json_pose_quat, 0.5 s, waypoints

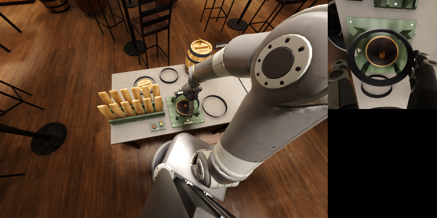R 393 217 124, 1 0 -100, 79 62 1, 152, tips 0 -103 170, 30 89 178, 0 94 175, -30 90 178. Base. Camera -6 185 797, 37 20 -91, 47 -88 0
{"arm": {"position": [0.393, 0.217, 0.124], "rotation": [0.005, 0.436, 0.900, 0.002], "gripper": 0.152, "thumb": [0.000, -0.103, 0.170], "index": [0.030, 0.089, 0.178], "middle": [0.000, 0.094, 0.175], "ring": [-0.030, 0.090, 0.178]}, "base": [0.000, 0.000, 0.000]}

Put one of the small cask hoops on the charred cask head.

{"arm": {"position": [0.395, 0.219, 0.090], "rotation": [0.001, 0.433, 0.902, 0.005], "thumb": [0.000, -0.081, 0.179], "index": [0.030, 0.077, 0.182], "middle": [0.000, 0.084, 0.179], "ring": [-0.030, 0.077, 0.182]}}
